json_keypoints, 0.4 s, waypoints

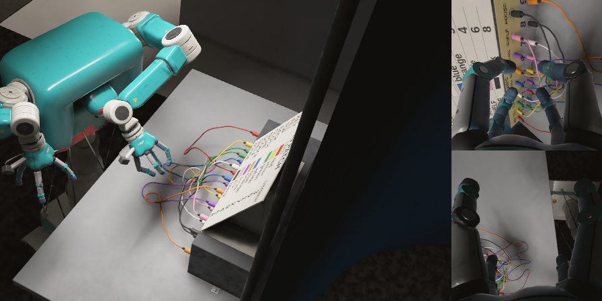R 293 -348 301, 18 1 -98, -69 71 -11, 126, tips 0 -73 123, 73 0 123, 0 73 123, -73 0 123. L 459 -71 260, 64 17 -75, -32 -82 -47, 39, tips 0 27 123, 26 0 123, 0 -26 123, -26 0 123. Base. Camera 1134 -840 1513, -34 57 -74, 77 63 13
{"right": {"points": [271.5, -349.9, 418.9, 343.2, -400.4, 309.1, 242.0, -296.4, 292.5], "thumb": [0.0, -73.4, 123.4], "index": [73.0, 0.0, 122.8], "middle": [0.0, 73.0, 122.8], "ring": [-72.7, 0.0, 122.9]}, "left": {"points": [381.9, -92.0, 349.8, 449.6, -95.6, 246.5, 468.8, -46.9, 274.4], "thumb": [0.0, 26.7, 123.0], "index": [26.1, 0.0, 122.9], "middle": [0.0, -26.0, 123.1], "ring": [-26.4, 0.0, 123.2]}, "base": [0.0, 0.0, 0.000]}

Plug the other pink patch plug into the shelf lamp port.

{"right": {"points": [272.0, -349.8, 418.8, 343.6, -400.3, 309.0, 242.4, -296.3, 292.3], "thumb": [0.0, -73.3, 123.4], "index": [72.4, 0.0, 122.7], "middle": [0.0, 72.5, 122.7]}, "left": {"points": [370.1, -94.7, 360.0, 437.4, -98.3, 256.2, 456.8, -49.1, 284.4], "thumb": [0.0, 26.2, 123.3], "index": [26.4, 0.0, 123.0], "middle": [0.0, -26.2, 123.2], "ring": [-26.8, 0.0, 123.3]}}
